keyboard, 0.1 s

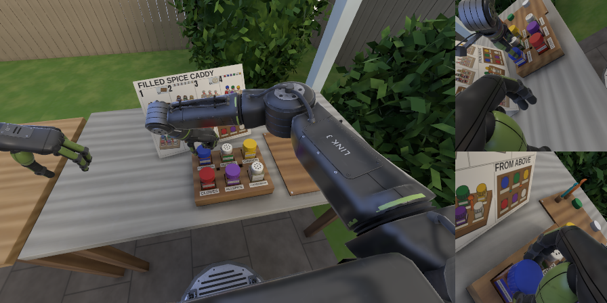R -85 469 405, 0 100 -1, 81 0 58, 42, tips 16 16 124, 24 73 125, 6 75 125, -10 43 56, -22 41 51. L -397 358 242, 0 100 -1, -94 0 -35, 61, tips 15 -9 125, 24 -85 126, 6 -85 125, -10 -40 66, -21 -39 60. Base. Head -11 50. Camera 569, 0 77 64, 100 0 0

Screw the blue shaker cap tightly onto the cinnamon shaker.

R> r1 x15 thumb -1 -4 0 index 0 1 0 middle 0 1 0
